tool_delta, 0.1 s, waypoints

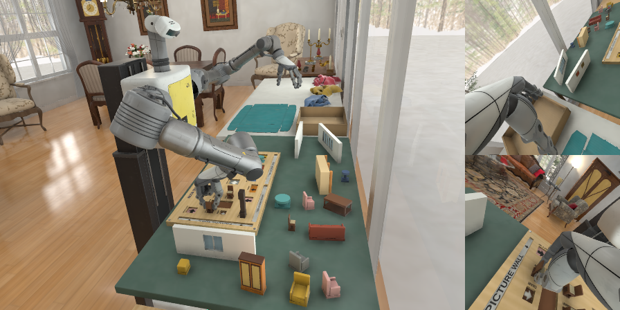R -116 555 856, -4 100 1, -96 -4 29, 6, tips 16 35 134, 18 65 135, 7 49 68, -11 46 60. L 258 360 1654, 0 100 0, -71 0 70, 104, tips 9 10 133, 25 -112 135, 7 -113 135, -11 -113 131. Base. Camera 596, -3 41 91, 100 8 0

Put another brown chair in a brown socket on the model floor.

R500500501500500500494t501507498i501492497m500500500r500499501 L500500500500500499500t500500500 B500500500
